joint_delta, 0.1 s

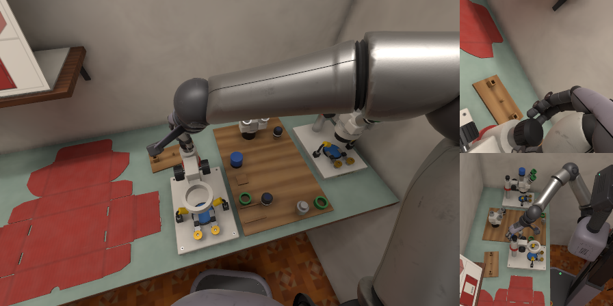R joints 139 12 64 110 -80 -42 59, 412 140 224, -1 -1 -100, 78 62 -1, 35, tips 11 16 104, 20 64 105, 5 63 105, -8 35 49. Torso joints 726. Base. Camera 123 5 589, 59 5 -81, 8 -100 0

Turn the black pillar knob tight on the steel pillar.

R321592622443614470002502t501499500i500501500m500501501r500499505 B500500500
